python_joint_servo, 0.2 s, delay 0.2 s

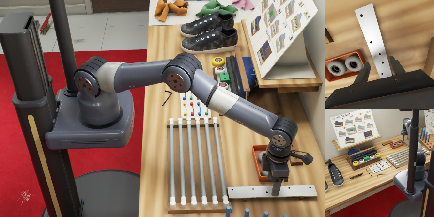R joints 29 75 28 0 77 -30, 638 -325 50, -1 1 -100, 0 -100 -1, 58. Torso joints 464. Base. Camera 326 -1271 1144, -2 78 -63, 100 0 -4
arm.servo_j([0.514, 1.316, 0.494, 0.005, 1.342, -0.519])
arm.gripper.move(0.058)
torso.move(0.464)
base.move(0.000, 0.000, 0.000)

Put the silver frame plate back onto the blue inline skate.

arm.servo_j([0.514, 1.349, 0.495, 0.006, 1.307, -0.519])
